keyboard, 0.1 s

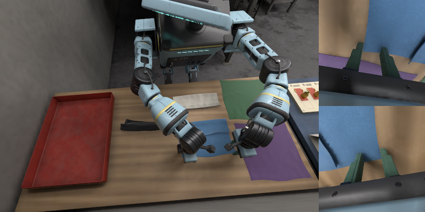R 94 727 167, -1 100 2, 8 2 -100, 34. L 323 727 186, -1 100 2, -9 -2 100, 34. Base. Camera 1597, -3 86 51, 100 4 0

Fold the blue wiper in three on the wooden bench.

R> f2 s1 L> f2
